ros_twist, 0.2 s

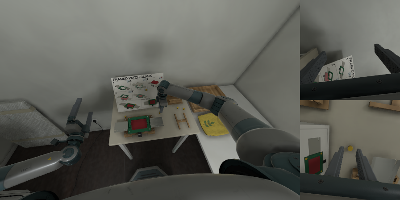R 597 -164 137, 0 0 -100, -100 -1 0, 33. L 532 326 351, 100 1 0, 0 0 100, 128. Base. Head -8 51. Camera 131 -9 856, 62 -9 -78, -14 -99 0

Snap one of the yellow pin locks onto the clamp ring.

right_twist: {linear: {x: 0.002, y: 0.009, z: -0.084}, angular: {x: 0.04, y: 0.00, z: 0.00}}
right_gripper: {position: 0.033}
left_twist: {linear: {x: 0.000, y: 0.000, z: 0.000}, angular: {x: 0.00, y: 0.00, z: 0.00}}
left_gripper: {position: 0.128}
cmd_vel: {linear: {x: 0.000, y: 0.000}, angular: {z: 0.00}}
head: {pan: 0.00, tilt: 0.00}
